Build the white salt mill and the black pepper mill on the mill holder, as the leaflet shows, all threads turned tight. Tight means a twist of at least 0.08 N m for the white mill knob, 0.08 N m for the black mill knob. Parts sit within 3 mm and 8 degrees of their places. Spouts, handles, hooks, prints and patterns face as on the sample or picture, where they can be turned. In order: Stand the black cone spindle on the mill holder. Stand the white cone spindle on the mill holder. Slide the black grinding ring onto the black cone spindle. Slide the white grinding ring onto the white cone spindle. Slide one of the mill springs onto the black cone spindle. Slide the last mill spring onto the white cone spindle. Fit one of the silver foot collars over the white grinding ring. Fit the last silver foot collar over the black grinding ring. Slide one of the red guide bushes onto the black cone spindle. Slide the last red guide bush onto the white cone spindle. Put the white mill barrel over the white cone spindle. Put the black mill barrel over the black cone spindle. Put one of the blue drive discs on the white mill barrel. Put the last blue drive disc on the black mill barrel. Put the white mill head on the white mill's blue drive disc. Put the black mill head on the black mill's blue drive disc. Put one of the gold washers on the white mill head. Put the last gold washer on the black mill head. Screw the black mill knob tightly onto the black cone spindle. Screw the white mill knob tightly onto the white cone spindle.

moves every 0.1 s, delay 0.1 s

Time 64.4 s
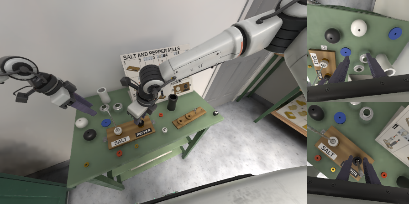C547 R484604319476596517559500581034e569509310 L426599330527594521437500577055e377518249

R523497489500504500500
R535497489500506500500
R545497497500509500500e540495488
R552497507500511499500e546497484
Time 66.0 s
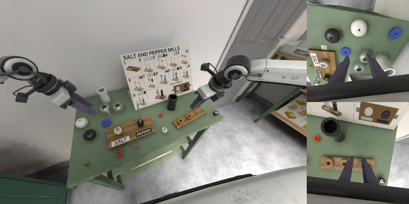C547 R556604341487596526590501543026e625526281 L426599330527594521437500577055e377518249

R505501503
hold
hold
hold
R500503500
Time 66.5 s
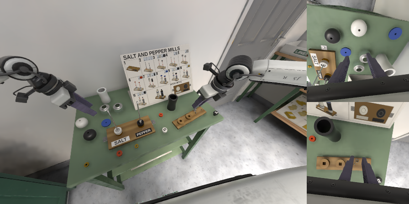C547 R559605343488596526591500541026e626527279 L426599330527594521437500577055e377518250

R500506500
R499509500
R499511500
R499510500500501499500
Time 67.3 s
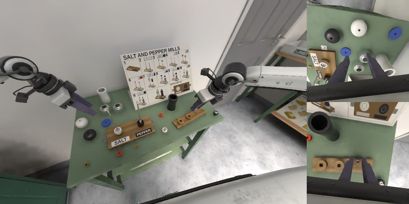C547 R559610343489596527591499541026e625528281 L426599330527594521437500577055e377518249

R500499501500500500483
hold
R500500500
hold
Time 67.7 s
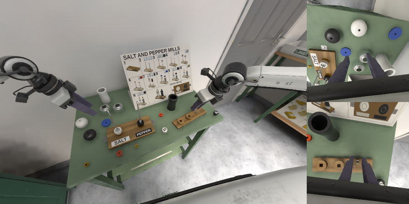C547 R559610343488596527591499541026e625528281 L426599330527594521437500577055e377518250

hold
hold
hold
hold
R500495500
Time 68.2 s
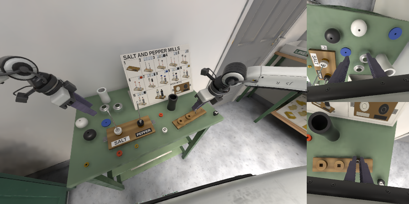C547 R559610343488596527591499541011e625528281 L426599330527594521437500577055e377518250

R500490499
R497485498
R493482496
R484478491
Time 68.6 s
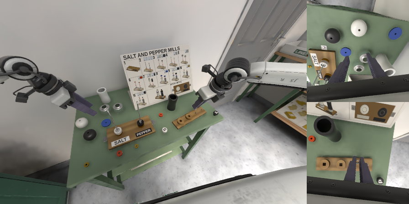C547 R558605342488596527591499541011e625527280 L426599330527594521437500577055e377518250

R474475484
R466473480e487481513
R462473479e481477517
R460474479e477476519
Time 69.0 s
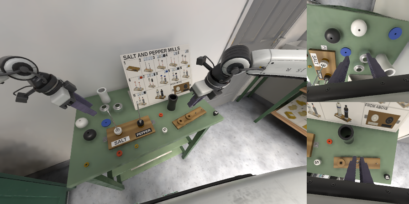C547 R548596336488595527591499541011e622522284 L426599330527594521437500577055e377518250

R458476478e473476520
R456477479e468474520
R455477480
R455479481
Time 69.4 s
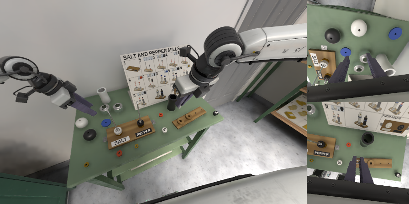C547 R527583326489596527591499541011e610511292 L426599330527594521437500577055e377518250

R454480482
R453481482
R452482483e454478509
R451484485e452480506
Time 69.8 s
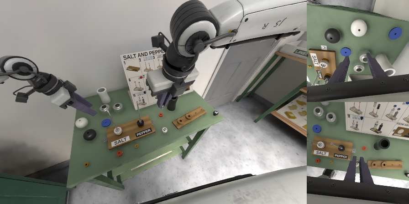C547 R506574317489596527591499541011e591500300 L426599330527594521437500577055e377518250

R451485486e451484504
R450487487e451488502
R450488488e451491499
R450490489e453494497
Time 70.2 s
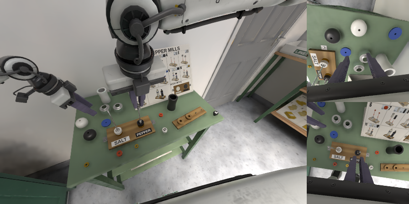C547 R487569312489596527591499541011e568493301 L426599330527594521437500577055e377518250

R453492491e455497495
R461495494
R469496496
R479497497
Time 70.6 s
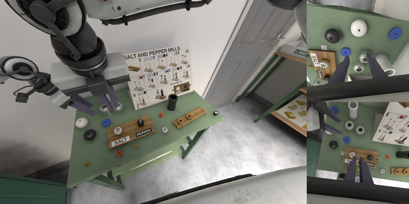C547 R467565308489596527591499541011e548491299 L426599330527594521437500577055e378518250

R487499498
R494500500
hold
hold
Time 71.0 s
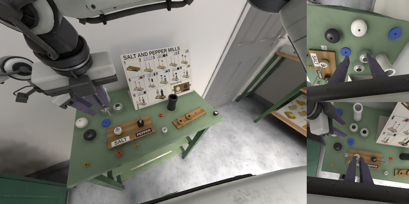C547 R460564307489596527591499541011e542492298 L426599330527594521437500577055e377518250

hold
hold
R500501502
R499502503
R499502504
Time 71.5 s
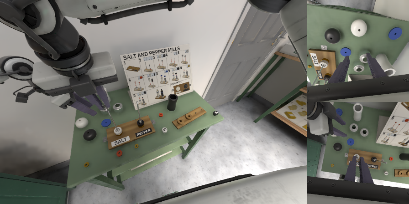C547 R460564307488596527591499541011e542492298 L426599330527594521437500577055e377518250

R499502504
R499502504
R499503503
R499504502
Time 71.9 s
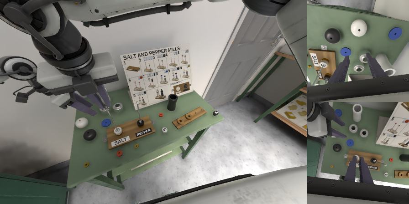C547 R460565309489596527591499541011e542493299 L426599330527594521437500577055e377518250

R499504501
R500504500
R501504499
hold
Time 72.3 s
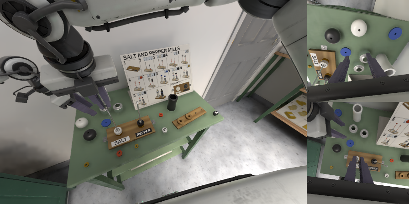C547 R459567310488596527591499541011e541493299 L426599330527594521437500577055e377518250

R500501500
hold
hold
R500505500
R500511500
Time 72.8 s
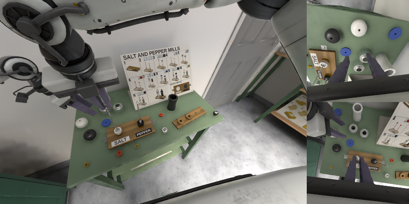C547 R459568309488596527591499541011e541494299 L426599330527594521437500577055e377518250

R500522500
R500531500
R500537500
R500540500
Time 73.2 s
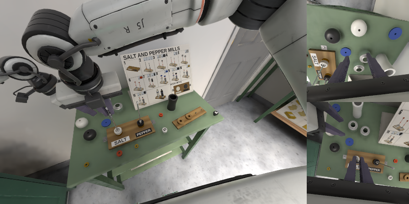C547 R460579310489596527591499541011e540497301 L426599330527594521437500577055e377518250

R500541500
R500539500
R500533500
R500527499
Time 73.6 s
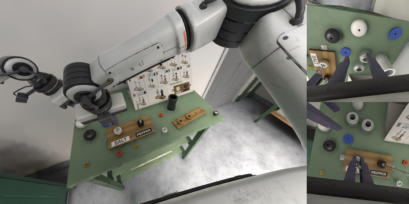C547 R460597310489596527591499541011e537505304 L426599330527594521437500577055e377518249

R500519499e495506501
R500511500e497502500
hold
R500501500
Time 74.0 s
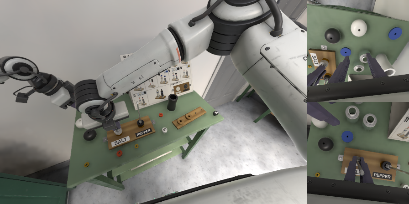C547 R459604310488596527591499541011e534508305 L426599330527594521437500577055e377518250

hold
hold
R500500500500500500523
hold
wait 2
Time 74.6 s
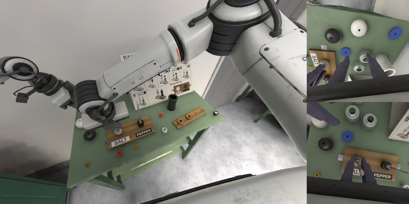C547 R459604310488596527591499541031e534508305 L426599330527594521437500577055e377518250

hold
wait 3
R502499495 L502502504500499500500
R505499489 L504504510500498500500
R511498484 L508507518500497500500
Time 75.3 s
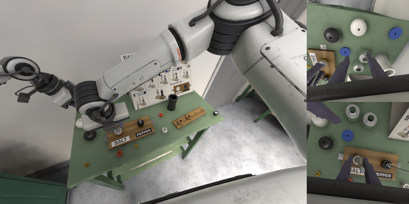C547 R460604309488596527591499541034e534508305 L427599331527594522436500577055e378518250

R518497481 L512509524500495500512
R529496487 L512510525500495500500
R538495497 L510508522501496500500
R544494508 L507506516501496500500
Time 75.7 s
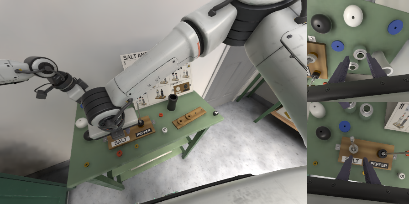C547 R468603302488595527591500541034e539504305 L431603340525594523432501573055e384519259

R547495514e548491503 L505503509
R547495519e551493500 L502501504
R547496522e553497499
R546497523e553501496
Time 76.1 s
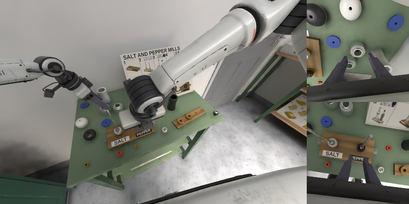C547 R491600309488595527591500541034e560500306 L433604345524594524429500571067e386520263

R546497523e552503492
R546497524e552505489
R546498525e550507486
R545499524e548512484
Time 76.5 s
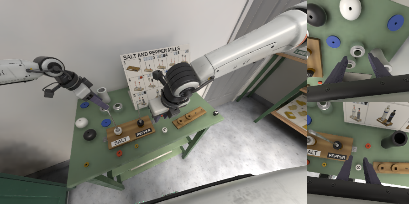C547 R511599319488596527591500541034e585502303 L433604345525594524429500571067e386520263

R545499524e549523483
R546499524e547526480
R546500524e544526477
R546500524e537525476 L500500500
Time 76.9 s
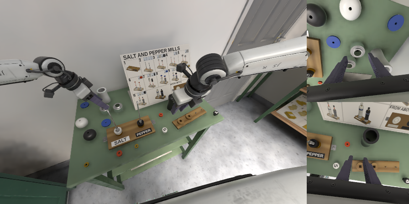C547 R529598328488596527591500541034e607510295 L433604345525594524429500571067e386520263

R546500524
R544500522e525522478
R541501520
R535502516
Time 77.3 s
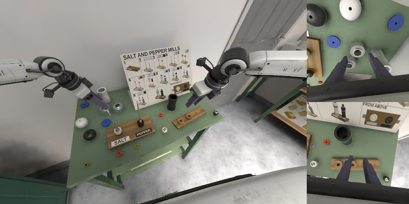C547 R552598340488596527591500541034e622521284 L433604345525594524429500571067e386520263

R527501513
R518500509
R511500505
R505500503
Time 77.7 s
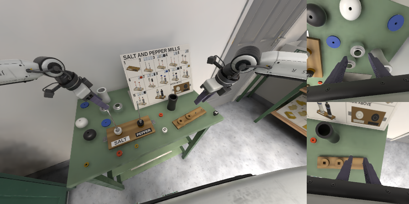C547 R562599345488596527591500541034e627525278 L433604345525594524429500571067e386520263

hold
hold
hold
L500504500
L500510500
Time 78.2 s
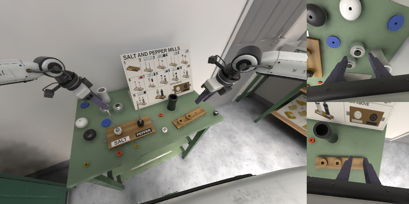C547 R563599345488596527591499541034e627526278 L433604345524594524429500571067e386520263

L499516500
L499519500
L499516500e503504505
L500511501
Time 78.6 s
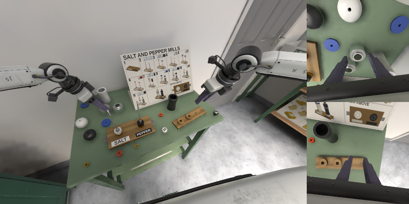C547 R563599345488596527591499541034e627526278 L433611345524594524429500571067e387523264

hold
hold
L499500500
L499500500500499500476
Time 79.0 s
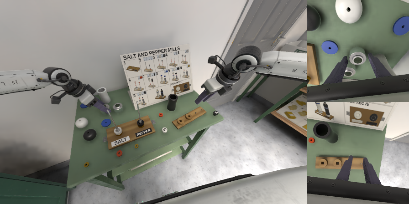C547 R563599345488596527591499541034e627526278 L433614345525594524429500571067e387523265

hold
hold
hold
hold
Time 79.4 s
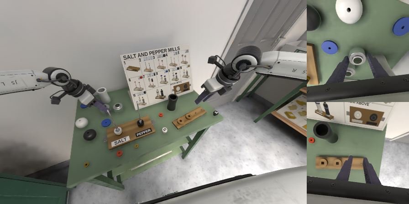C547 R563599345488596527591499541034e627526278 L433614345524594524429500570052e387523265

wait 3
L501495499
L501488499
L502477497500501500500
L505468493
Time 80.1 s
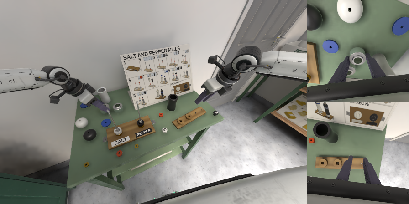C547 R563599345488596527591499541034e627526278 L433611345524594525429500570052e387522264

L510461487
L513457482500501500500
L515457479
L517459477499502500500e499477486
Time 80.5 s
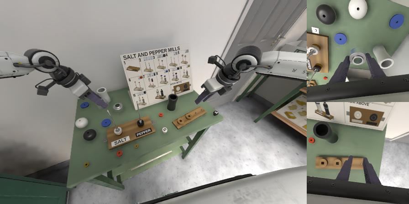C547 R563599345488596527591499541034e627526278 L437595340524594525430500571052e385514259

L519460475
L520461474499502500500
L522464472500503500500
L523467471500503500500
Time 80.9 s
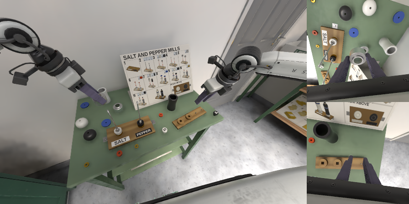C547 R563599345488596527591499541034e627526278 L444579330525594524431500572052e384505252

L523471470499503500500
L523476471499503499500e503486490
L521485475500503499500e504488492
L518493479
